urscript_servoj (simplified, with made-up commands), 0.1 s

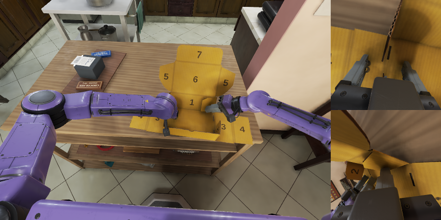R joints 76 61 81 95 -43 -40 37, 549 -177 858, 26 70 -66, -23 -62 -75, 0. L joints 80 25 79 101 -102 -85 106, 515 22 839, 41 -3 -91, -7 -100 0, 76. Torso joints 747. Base. Head 3 55. Camera 119 4 1453, 57 3 -82, 6 -100 0
right: servoj([1.3228, 1.0667, 1.4126, 1.6663, -0.7566, -0.7040, 0.6534])
right: rq_move(255)
left: servoj([1.3974, 0.4306, 1.3770, 1.7672, -1.7779, -1.4903, 1.8542])
left: rq_move(48)
set_torso([0.747])
set_base([0.000, 0.000, 0.0000])
set_head([0.0586, 0.9643])

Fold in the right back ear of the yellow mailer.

right: servoj([1.3367, 1.0826, 1.3984, 1.6863, -0.7767, -0.6948, 0.6755])
left: servoj([1.3717, 0.4281, 1.3558, 1.7638, -1.8426, -1.4602, 1.8662])
set_torso([0.746])
set_base([0.000, 0.000, -0.0002])
